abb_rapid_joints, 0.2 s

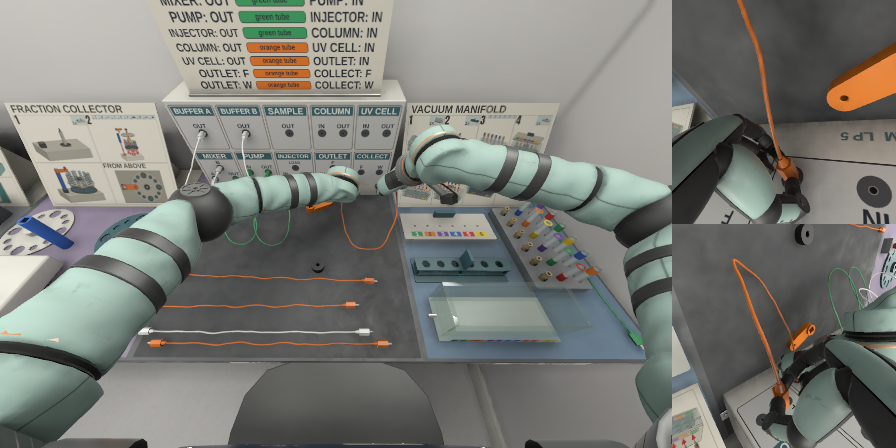R joints 74 57 -63 112 79 -78 -18, 546 -145 1015, 70 -35 -62, 1 87 -49, 3, tips 15 28 90, 17 49 91, 5 38 52. L joints 82 16 -84 60 48 -53 -39, 674 -26 922, 94 25 -23, 1 67 74, 10, tips 15 -23 91, 14 -56 91, 5 -36 62. Torso joints 271. Base. Head 0 46. Camera 124 -1 1392, 62 0 -78, 0 -100 0
T_ROB_R: MoveAbsJ [73.8,57.3,-62.7,112.2,78.7,-78.1,-18.2], vmax, fine, tool0;
T_ROB_R: g_MoveTo 3.3;
T_ROB_R: Set_thumb [14.7,27.6,90.2];
T_ROB_R: Set_index [16.6,49.0,91.4];
T_ROB_R: Set_middle [5.4,38.1,52.3];
T_ROB_L: MoveAbsJ [82.4,16.1,-83.9,60.0,47.6,-53.3,-38.9], vmax, fine, tool0;
T_ROB_L: g_MoveTo 10.5;
T_ROB_L: Set_thumb [14.7,-23.0,90.6];
T_ROB_L: Set_index [14.4,-55.7,91.3];
T_ROB_L: Set_middle [5.5,-36.5,61.5];
Set_torso [271.2];
Set_base [0.0,0.0,0.0];
Set_head [0.1,45.9];

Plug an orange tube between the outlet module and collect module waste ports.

T_ROB_R: g_MoveTo 0.0;
T_ROB_R: Set_thumb [15.5,34.6,86.5];
T_ROB_R: Set_index [17.2,42.1,87.5];
T_ROB_R: Set_middle [5.4,38.1,52.2];
T_ROB_L: MoveAbsJ [81.1,18.1,-82.7,62.7,45.3,-51.4,-36.5], vmax, fine, tool0;
T_ROB_L: g_MoveTo 10.7;
T_ROB_L: Set_thumb [15.1,-22.9,90.0];
T_ROB_L: Set_index [14.3,-55.6,91.2];
T_ROB_L: Set_middle [5.2,-36.6,61.5];
Set_base [0.0,0.2,0.0];
